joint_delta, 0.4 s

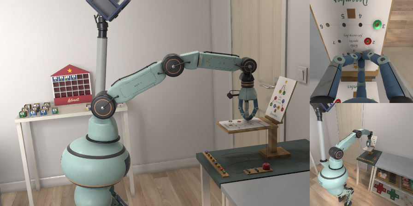R joints 0 50 43 0 80 -70, 655 -4 1004, 0 0 -100, 35 94 -1, 4, tips 0 -10 146, 8 5 146, -9 5 146. Torso joints 269. Base. Camera 228 -1695 1517, -1 97 -24, 100 -1 -7

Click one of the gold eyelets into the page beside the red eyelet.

R501509508500484499496t500507496i492494495m508495495 B500500500
